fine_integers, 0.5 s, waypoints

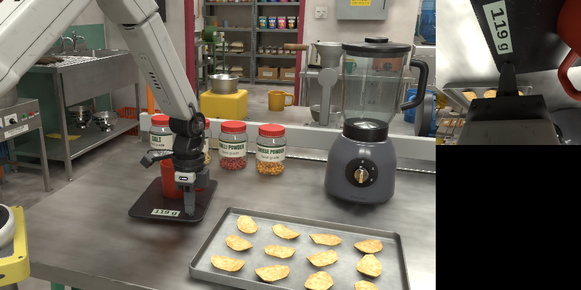R 502 170 897, 1 0 -100, 64 77 0, 0. Camera 209 -555 1307, 42 85 -32, 90 -44 0
50172,16995,89712,10700,29474,5,0

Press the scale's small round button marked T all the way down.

50171,16993,88809,10702,29477,0,0
